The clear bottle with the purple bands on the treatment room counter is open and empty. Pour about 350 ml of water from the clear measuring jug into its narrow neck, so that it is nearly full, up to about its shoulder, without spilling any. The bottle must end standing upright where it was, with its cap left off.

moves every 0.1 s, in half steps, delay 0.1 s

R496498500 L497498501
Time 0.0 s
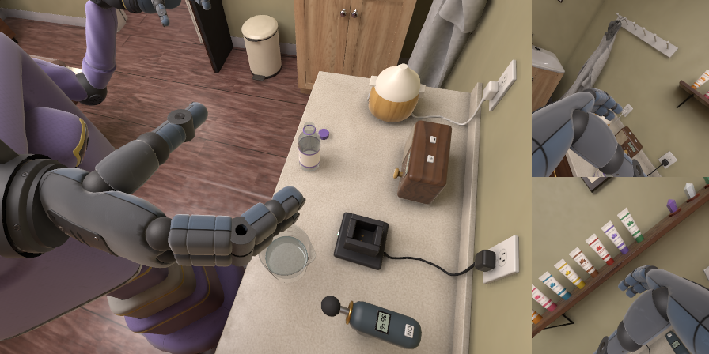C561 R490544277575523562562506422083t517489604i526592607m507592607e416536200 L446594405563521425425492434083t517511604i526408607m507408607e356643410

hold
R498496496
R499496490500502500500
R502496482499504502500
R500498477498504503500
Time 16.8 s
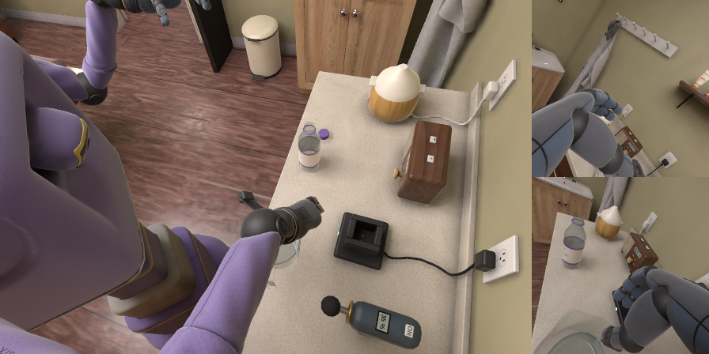C561 R499661309485598512587507548041t517512606i526568607m507568607e460579231 L446594405563521425425492434083t517511604i526408607m507408607e356644410

hold
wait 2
Rt507504501i500504501m500504501
Rt528518498i500514501m500514501
Rt544537486i500537497m500537497
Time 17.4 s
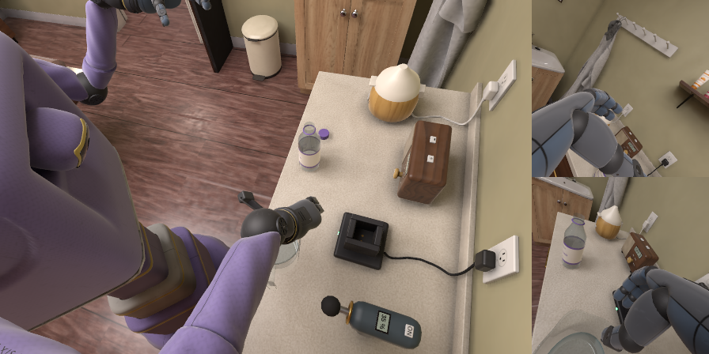C561 R499661310485598512587507548041t520514606i526570607m507570607e460580232 L446594405563521425425492434083t517511604i526408607m507408607e356644410

Rt540553471i500549486m500549486
Rt514559461i500543481m500543481
Rt493546467i500525484m500525484
Rt487527481i500511491m500511491
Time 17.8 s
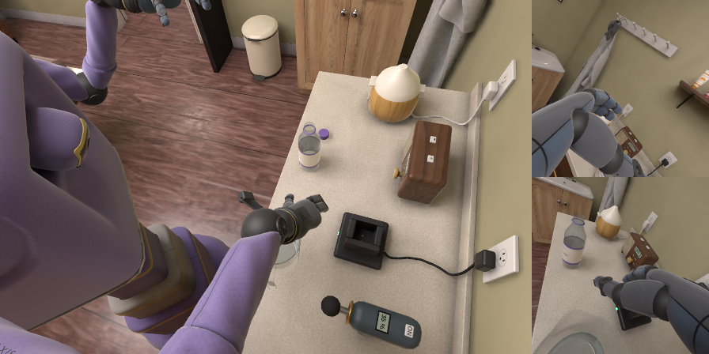C561 R499661310485598512587507548034t565570576i526619595m507619595e460580232 L446594405563521425425492434083t517511604i526408607m507408607e356644410

Rt493509493i500502499m500502499
Rt498501499i500489508m500489508
Rt502497502i500470513m500470513
Rt504496504i500462511m500462511
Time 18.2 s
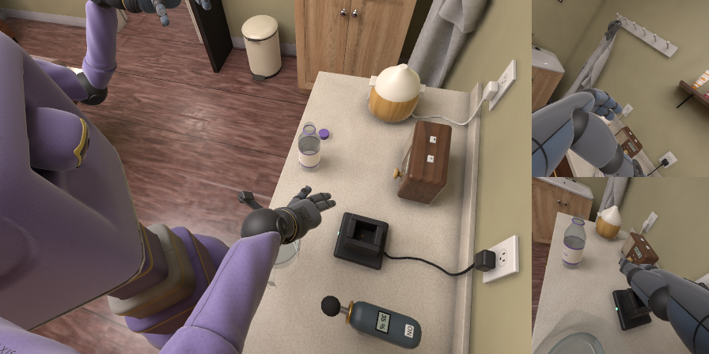C561 R499661310485598512587507548019t555586564i526619595m507619595e460580232 L446594405563521425425492434083t517511604i526408607m507408607e356644410

Rt504496503i500467505m500467505
hold
Ri500489499m500489499
hold
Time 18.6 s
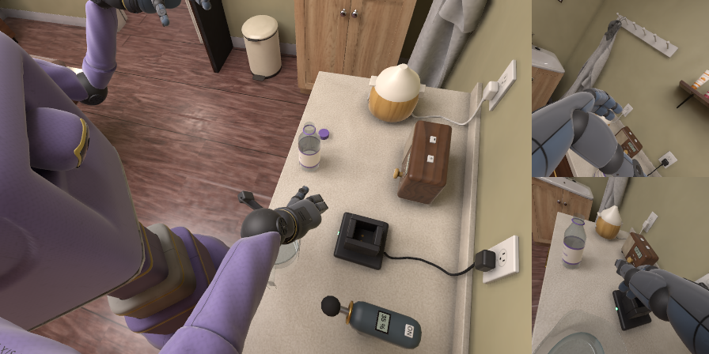C561 R499661310485598512587507548000t559582567i526583603m507583603e460580232 L446594405563521425425492434083t517511604i526408607m507408607e356644410

Ri500497499m500497499
R498496496503500499500
R497494493507502500500
R495492490512504500500
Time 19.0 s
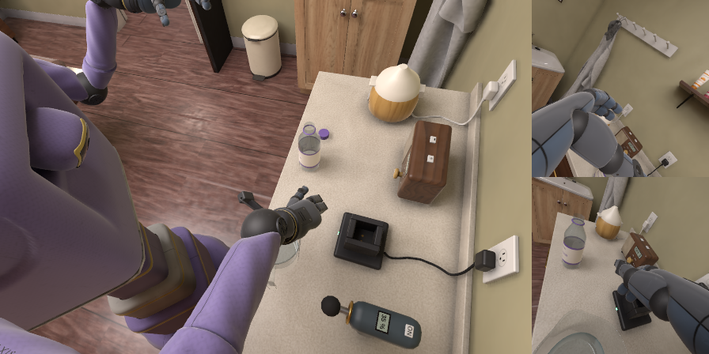C561 R499661309485598514587506548000t559581567i526579602m507579602e459580230 L446594405563521425425492434083t517511604i526408607m507408607e356644410

R493492484515506502500
R493490481520506503500
R492488479524508503500
R491488476527508505500
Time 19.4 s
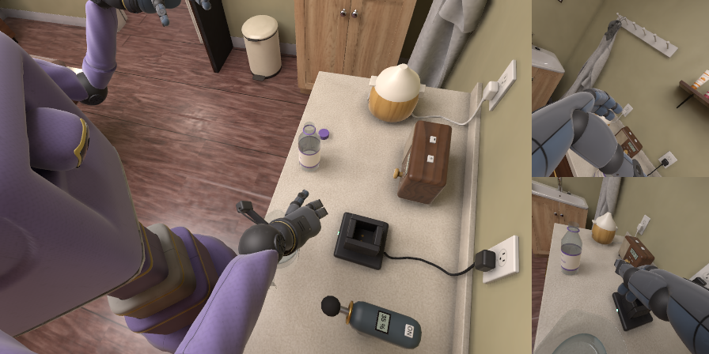C561 R498659306485595527589502545000t559581567i526579602m507579602e456582222 L446594405563521425425492434083t517511604i526408607m507408607e356644410

R491488473530510504500
R491486473533512504500
R490488470535512505500
R490488470535510505500
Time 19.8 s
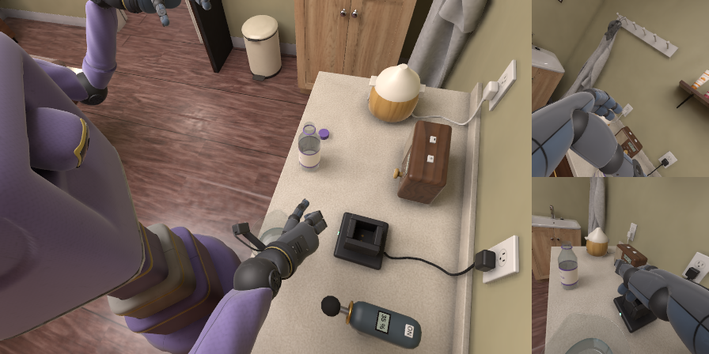C561 R496657301485586549593495537000t559581567i526579602m507579602e448587211 L446594405563521425425492434083t517511604i526408607m507408607e356644410

R489488472533510504500
R489490477528512503500
R491492480524510503500
R493494484520508503500
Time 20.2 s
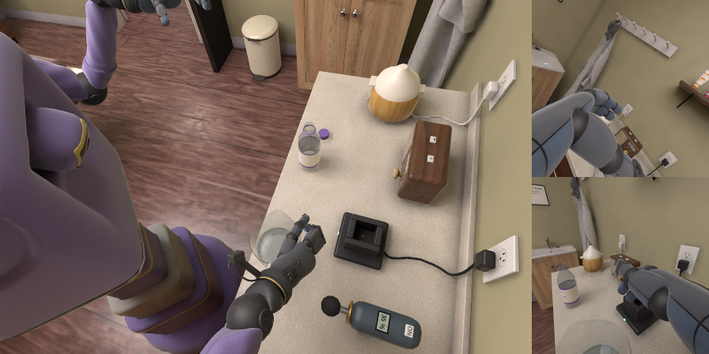C561 R494654296487572569596490528000t559581567i526579602m507579602e440595203 L446594405563521425425492434083t517511604i526408607m507408607e356644410

R495494485517508503500
R492496486517508503500
R492496486516510501500
R492496486516510501500
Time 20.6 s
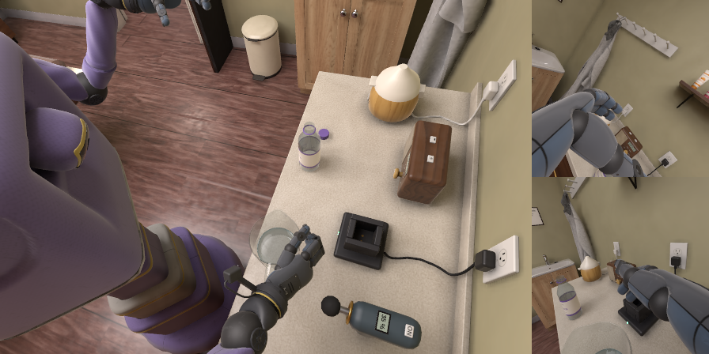C561 R493654293490562578597489521000t559581567i526579602m507579602e433601200 L446594405563521425425492434083t517511604i526408607m507408607e356644410

R492496483516510501500
R493496481518512502500
R491496480522514502500
R490496478524516503500
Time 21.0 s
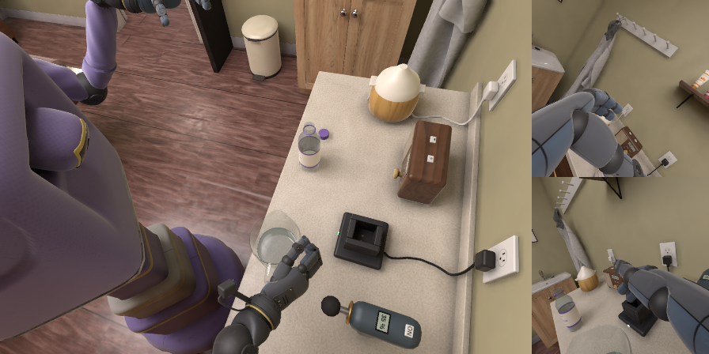C561 R492653289496551586599488511000t559581567i526579602m507579602e423611197 L446594405563521425425492434083t517511604i526408607m507408607e356644410

R489498472526518504500
R487498471528520503500
R487500471527524502500e432558512
R486502473527524502500
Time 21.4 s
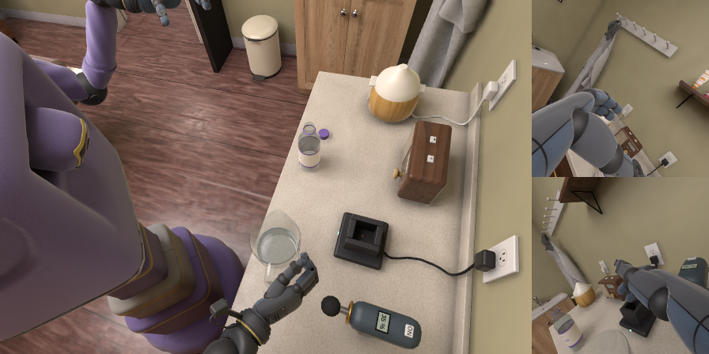C561 R490653284508533594599490495000t559581567i526579602m507579602e409622198 L446594405563521425425492434083t517511604i526408607m507408607e356643410

R487504476528524503500
R489508477528524503500
R489514479527522502500
R490520482527524502500e450546540
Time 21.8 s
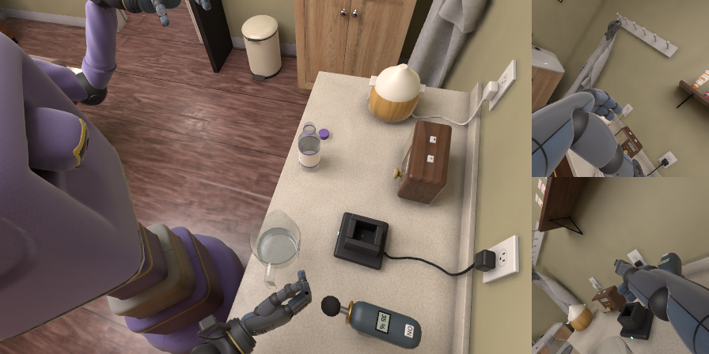C561 R489654278525513596597496476000t559581567i526579602m507579602e395634204 L446594405563521425425492434083t517511604i526408607m507408607e356643410

R492524486528524501500e455544547
R491530488526524500500
R492536490526524500500
R493540493525524501500
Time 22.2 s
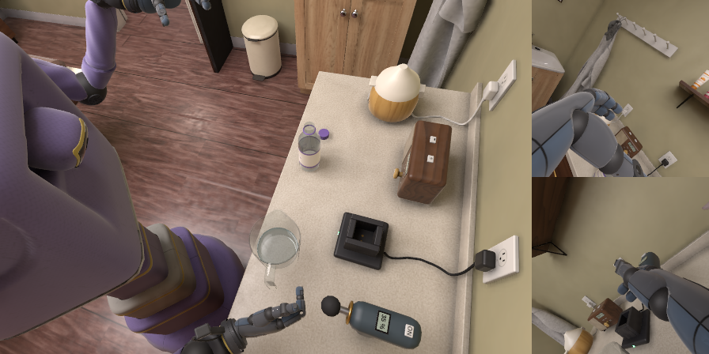C561 R487660275542495591591503459000t559581567i526579602m507579602e385643215 L446594405563521425425492434083t517511604i526408607m507408607e356643410

R495544497525522501500
R496546500523520500500
R496544500519520500500
R496540500517518499500
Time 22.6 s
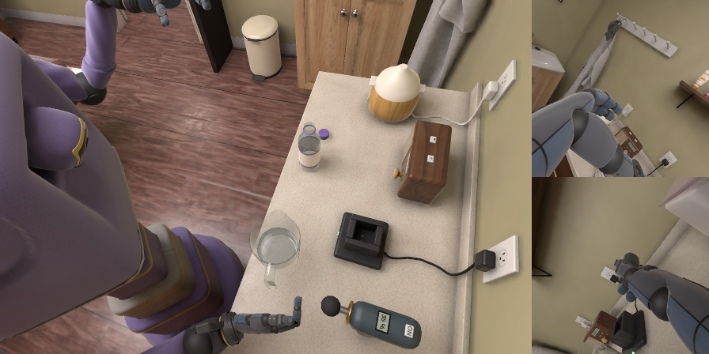C561 R487670274556479581583512446000t559581567i526579602m507579602e382649227 L446594405563521425425492434083t517511604i526408607m507408607e356643410

R496534502514514499500
R496528502512510500500
R497520501509508501500
R498514499507506500500
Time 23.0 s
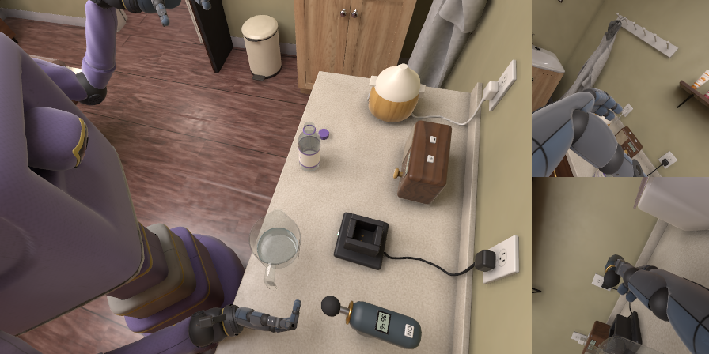C561 R487677274563471572577518439000t559581567i526579602m507579602e383652234 L446594406563521425425492434083t517511604i526408607m507408607e356643410

hold
R497500501
hold
hold
R499498506
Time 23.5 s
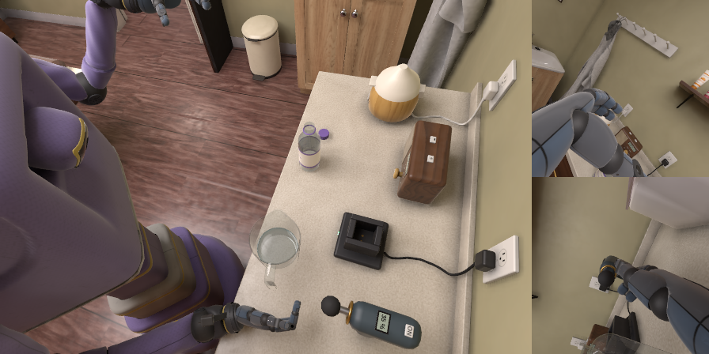C561 R487678275564470570576519438000t559581567i526579602m507579602e384652235 L446594405563521425425492434083t517511604i526408607m507408607e356643410

R502500513
R502502520
R501502524
R501502529
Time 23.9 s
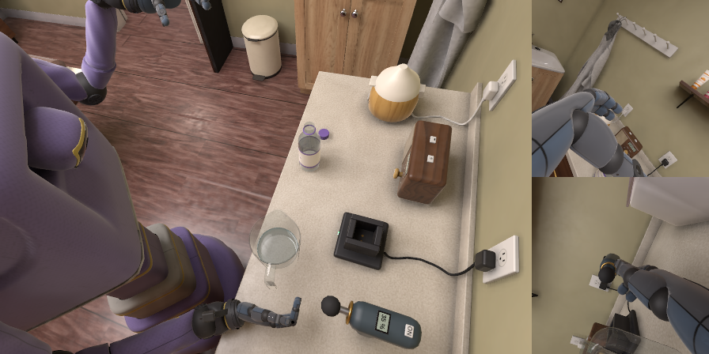C561 R487679278564470570576519438000t559581567i526579602m507579602e385653238 L446594405563521425425492434083t517511604i526408607m507408607e356643410

R502502532e511506516
R502502532e515504514
R503502530e516502512
R500502526e514502511
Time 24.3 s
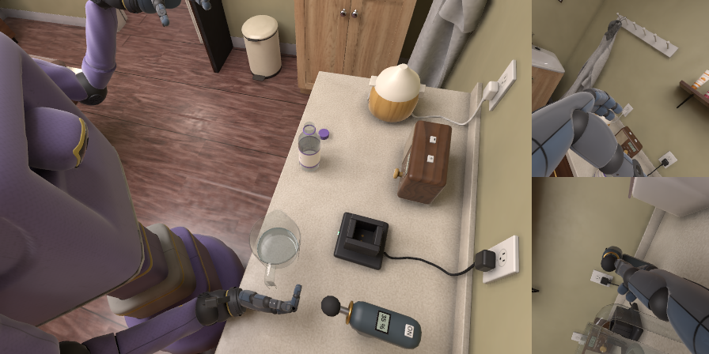C561 R488680285564470570576519438000t559581567i526579602m507579602e387654241 L446594406563521425425492434083t517511604i526408607m507408607e356643410

R501502522e513502510
R498502518e508502510
R500500512e506502509
Re503502507
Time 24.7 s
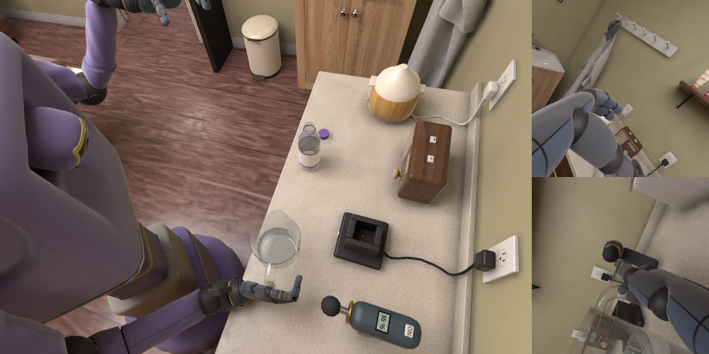C561 R488681289564470570576518438000t559581567i526579602m507579602e389655243 L446594405563521425425492434083t517511604i526408607m507408607e356643410

hold
hold
Ri500485497m500485497
hold
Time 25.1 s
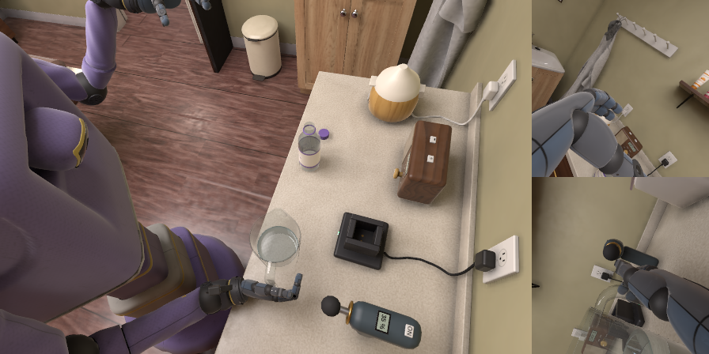C561 R488681289564470570576518438000t559581567i526578602m507578602e389655243 L446594405563521425425492434083t517511604i526408607m507408607e356643410

Ri500485497m500485497
Ri500486495m500486495
Ri500486494m500486494
Ri500487493m500487493
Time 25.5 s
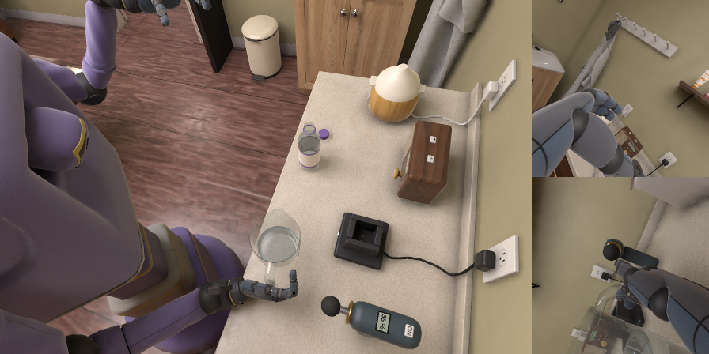C561 R488681290564470570576518438000t559581567i526559597m507559597e389655243 L446594405563521425425492434083t517511604i526408607m507408607e356643410

Ri500488492m500488492
Ri500489491m500489491
Ri500488490m500488490
Ri500488489m500488489
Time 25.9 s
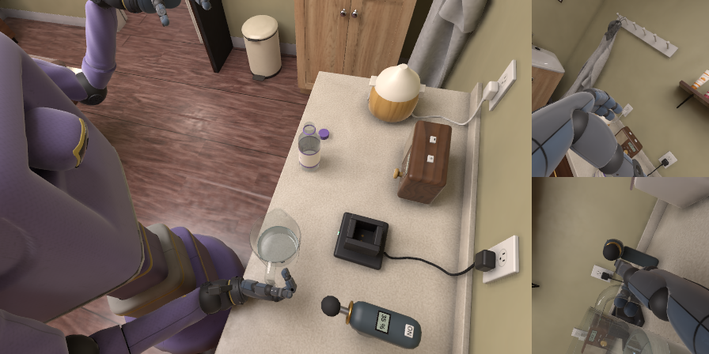C561 R488681290564470570576518438000t559581567i526544588m507544588e389655243 L446594405563521425425492434083t517511604i526408607m507408607e356643410

Ri500488488m500488488
Ri500497497m500497497
Ri500500499m500500499
Rt498501500i500500499m500500499
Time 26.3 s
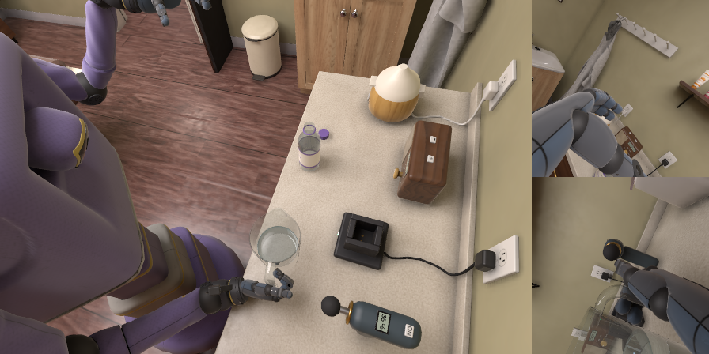C561 R488681290564470570576518438000t559581567i526533577m507533577e389655243 L446594405563521425425492434083t517511604i526408607m507408607e356643410

Rt497501500i500499497m500499497
Rt496502500i500498496m500498496
Rt496502500i500498494m500498494
Rt496502499
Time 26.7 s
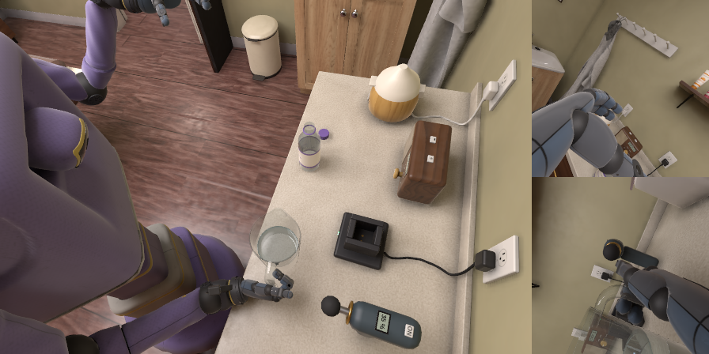C561 R488681290564470570576518438000t556583567i526532575m507532575e389655243 L446594405563521425425492434083t517511604i526408607m507408607e356643410

Ri500498493m500498493
Ri500498493m500498493
Rt498500500i500499493m500499493
Rt498500500i500499493m500499493
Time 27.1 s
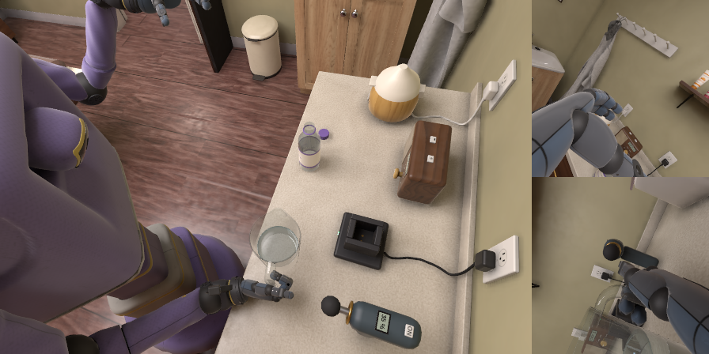C561 R488681290564470570576518438000t552584567i526530568m507530568e389655243 L446594405563521425425492434083t517511604i526408607m507408607e356643410

Ri500499493m500499493
Rt506494502i500498497m500498497
Rt505493503
Rt509491504
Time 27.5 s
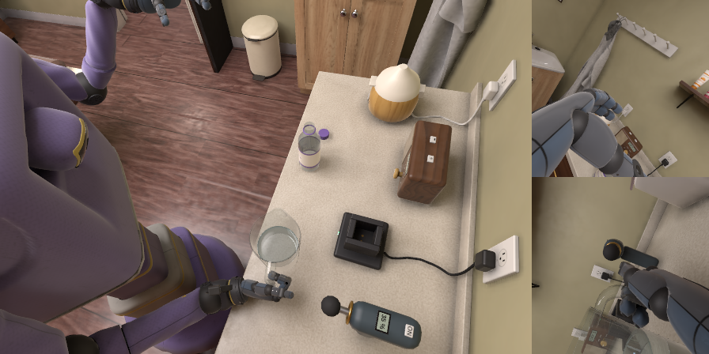C561 R488681290564470570576518438000t553582567i526527565m507527565e389655243 L446594405563521425425492434083t517511604i526408607m507408607e356643410

Rt520482506
Rt522481505
Rt522480501
Rt520478497
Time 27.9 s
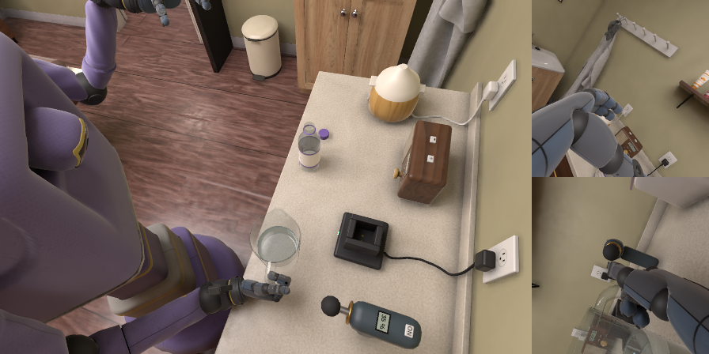C561 R488681290564470570576519438000t573565574i526527565m507527565e389655243 L446594405563521425425492434083t517511604i526408607m507408607e356643410

Rt517476494
R499498502t515475494
Rt511475494
Rt506478498
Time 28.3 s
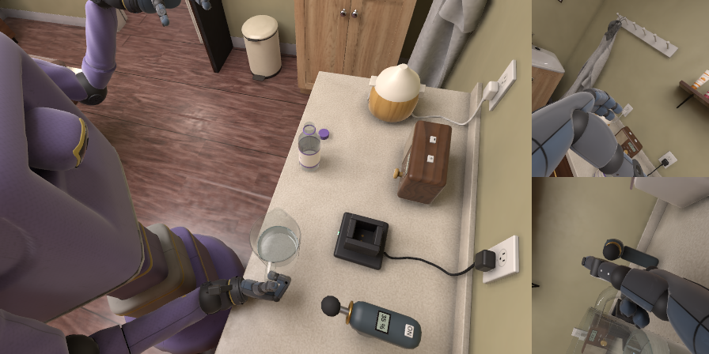C561 R489681290564470570576519438000t593539568i526527565m507527565e389655243 L446594405563521425425492434083t517511604i526408607m507408607e356643410

Rt503479499
Rt502479498
Rt498478500
Rt496482502
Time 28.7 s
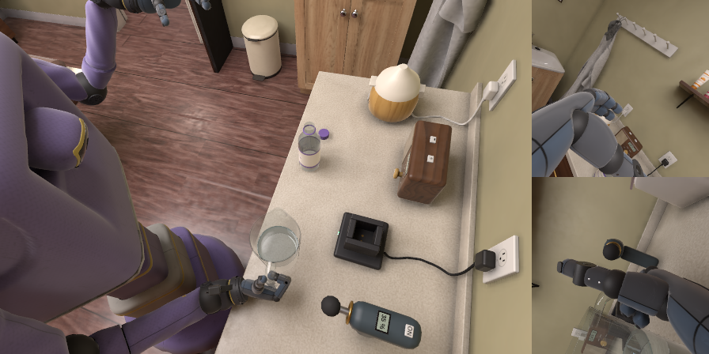C561 R489681290564470570576518438000t598514566i526527565m507527565e389655243 L446594405563521425425492434083t517511604i526408607m507408607e356643410

Rt495487505
Rt496493505
Rt495496505
Rt493496508
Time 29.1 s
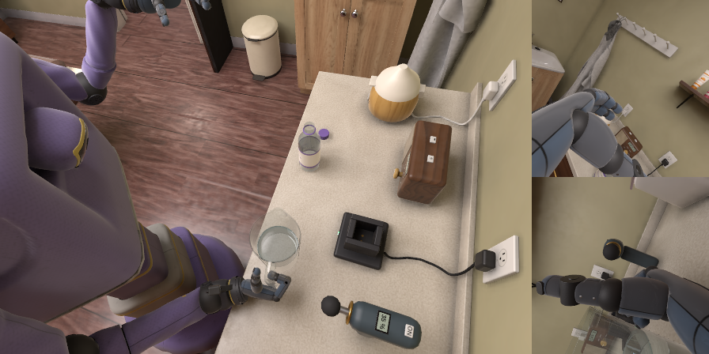C561 R489681290564470570576519438013t592498571i526527565m507527565e389655243 L446594405563521425425492434083t517511604i526408607m507408607e356643410

Rt491497509
Rt489496510
Rt489496509
Rt487496510
